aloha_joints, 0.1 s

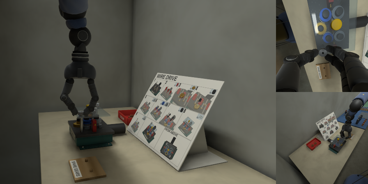R joints 127 43 -119 139 -69 15 -163, 518 -199 135, 0 -1 -100, 97 -26 0, 18, tips 0 -21 176, 15 19 178, -15 19 178. Torso joints 604. Camera 341 -1029 323, 44 89 -14, 90 -44 3
[2.211, 0.746, -2.081, 2.429, -1.202, 0.260, -2.841, 0.12, 0.000, -0.021, 0.176, 0.015, 0.019, 0.178, -0.015, 0.019, 0.178, 0.604]

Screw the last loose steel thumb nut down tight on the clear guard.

[2.209, 0.747, -2.081, 2.428, -1.203, 0.261, -2.882, 0.01, 0.000, -0.018, 0.176, 0.015, 0.016, 0.178, -0.015, 0.016, 0.178, 0.604]
